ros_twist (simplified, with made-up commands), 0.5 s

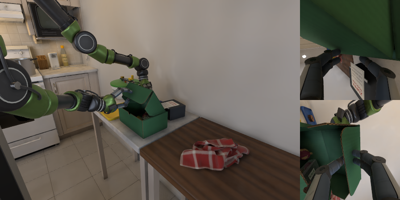R 466 116 178, 95 23 19, -18 -5 98, 7, tips 0 -11 145, 12 13 146, -12 13 147. L 592 146 117, -13 -85 -51, 13 49 -86, 45, tips 0 32 145, 12 -31 147, -12 -31 146. Base. Camera 250 -603 436, 39 85 -36, 91 -42 -2

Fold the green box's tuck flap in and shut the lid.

right_twist: {linear: {x: -0.006, y: -0.002, z: -0.019}, angular: {x: -0.08, y: 0.30, z: 0.00}}
right_gripper: {position: 0.043}
right_thumb: {thumb_x: 0.000, thumb_y: -0.015, thumb_z: 0.001}
right_index: {index_x: 0.000, index_y: 0.036, index_z: 0.001}
right_middle: {middle_x: 0.000, middle_y: 0.027, middle_z: -0.001}
left_twist: {linear: {x: 0.001, y: 0.000, z: 0.000}, angular: {x: 0.01, y: -0.01, z: 0.00}}
left_gripper: {position: 0.044}
left_thumb: {thumb_x: 0.000, thumb_y: 0.000, thumb_z: 0.000}
left_index: {index_x: 0.000, index_y: 0.000, index_z: 0.000}
left_middle: {middle_x: 0.000, middle_y: 0.000, middle_z: 0.000}
cmd_vel: {linear: {x: 0.000, y: 0.000}, angular: {z: 0.000}}
